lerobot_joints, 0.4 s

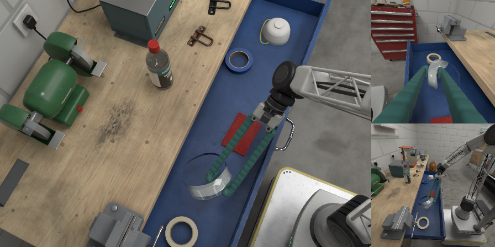R joints 32 1 137 53 69 44, 527 71 120, 23 73 -64, 95 -30 -1, 42. Torso joints 153. Camera 451 319 1329, 21 -30 -93, -91 -41 -7
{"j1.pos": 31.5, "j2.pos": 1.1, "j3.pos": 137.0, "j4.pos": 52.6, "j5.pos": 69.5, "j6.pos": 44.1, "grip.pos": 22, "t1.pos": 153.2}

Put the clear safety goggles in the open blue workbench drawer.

{"j1.pos": 31.5, "j2.pos": 2.0, "j3.pos": 138.2, "j4.pos": 53.4, "j5.pos": 67.9, "j6.pos": 42.1, "grip.pos": 19, "t1.pos": 153.1}
